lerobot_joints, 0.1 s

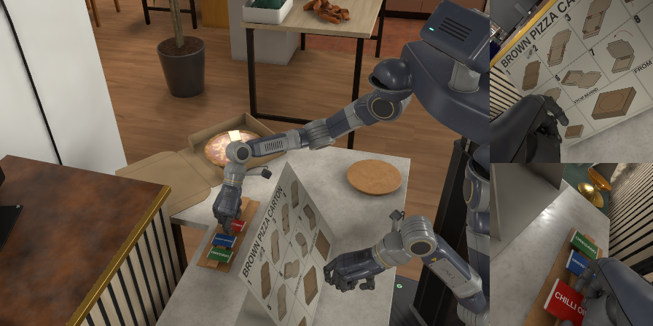R joints 51 49 -63 70 69 -69 -47, 562 -251 10, 0 0 -100, 65 76 0, 25, tips 16 19 106, 16 74 107, 6 44 72, -10 41 64, -21 40 58. L joints 63 27 -62 132 37 -96 -4, 401 173 147, 11 0 -99, -88 47 -10, 38, tips 15 -10 113, 15 -83 114, 6 -44 74, -10 -40 66, -21 -39 59. Torso joints 519. Base. Camera 824 815 1121, -22 -75 -62, -95 32 -5
{"right_j1.pos": 51.2, "right_j2.pos": 48.6, "right_j3.pos": -62.9, "right_j4.pos": 70.1, "right_j5.pos": 68.6, "right_j6.pos": -68.9, "right_j7.pos": -47.4, "right_grip.pos": 26, "right_thumb_x.pos": 15.8, "right_thumb_y.pos": 19.1, "right_thumb_z.pos": 106.4, "right_index_x.pos": 16.4, "right_index_y.pos": 74.3, "right_index_z.pos": 107.1, "right_middle_x.pos": 6.3, "right_middle_y.pos": 43.7, "right_middle_z.pos": 72.1, "right_ring_x.pos": -10.2, "right_ring_y.pos": 40.7, "right_ring_z.pos": 63.8, "right_little_x.pos": -21.2, "right_little_y.pos": 39.6, "right_little_z.pos": 57.8, "left_j1.pos": 63.1, "left_j2.pos": 26.7, "left_j3.pos": -61.6, "left_j4.pos": 131.5, "left_j5.pos": 36.8, "left_j6.pos": -96.1, "left_j7.pos": -3.9, "left_grip.pos": 39, "left_thumb_x.pos": 15.3, "left_thumb_y.pos": -10.5, "left_thumb_z.pos": 112.9, "left_index_x.pos": 14.9, "left_index_y.pos": -83.0, "left_index_z.pos": 114.3, "left_middle_x.pos": 6.2, "left_middle_y.pos": -43.7, "left_middle_z.pos": 74.0, "left_ring_x.pos": -9.9, "left_ring_y.pos": -40.4, "left_ring_z.pos": 66.0, "left_little_x.pos": -21.5, "left_little_y.pos": -39.1, "left_little_z.pos": 59.3, "t1.pos": 518.9, "forward.pos": 0.0, "left.pos": 0.0, "turn_left.pos": 0.0}

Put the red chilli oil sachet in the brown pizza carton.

{"right_j1.pos": 51.1, "right_j2.pos": 49.3, "right_j3.pos": -62.5, "right_j4.pos": 70.8, "right_j5.pos": 68.7, "right_j6.pos": -69.8, "right_j7.pos": -46.3, "right_grip.pos": 10, "right_thumb_x.pos": 16.8, "right_thumb_y.pos": 23.1, "right_thumb_z.pos": 105.4, "right_index_x.pos": 16.4, "right_index_y.pos": 70.8, "right_index_z.pos": 106.6, "right_middle_x.pos": 6.3, "right_middle_y.pos": 43.7, "right_middle_z.pos": 69.1, "right_ring_x.pos": -10.2, "right_ring_y.pos": 40.7, "right_ring_z.pos": 60.8, "right_little_x.pos": -20.5, "right_little_y.pos": 39.5, "right_little_z.pos": 55.9, "left_j1.pos": 63.2, "left_j2.pos": 26.7, "left_j3.pos": -61.6, "left_j4.pos": 131.6, "left_j5.pos": 36.8, "left_j6.pos": -96.1, "left_j7.pos": -3.9, "left_grip.pos": 39, "left_thumb_x.pos": 15.0, "left_thumb_y.pos": -11.2, "left_thumb_z.pos": 112.0, "left_index_x.pos": 14.9, "left_index_y.pos": -82.9, "left_index_z.pos": 114.4, "left_middle_x.pos": 6.2, "left_middle_y.pos": -43.7, "left_middle_z.pos": 74.1, "left_ring_x.pos": -9.8, "left_ring_y.pos": -40.1, "left_ring_z.pos": 65.6, "left_little_x.pos": -21.2, "left_little_y.pos": -39.1, "left_little_z.pos": 59.4, "t1.pos": 518.8, "forward.pos": 0.0, "left.pos": 0.0, "turn_left.pos": 0.0}
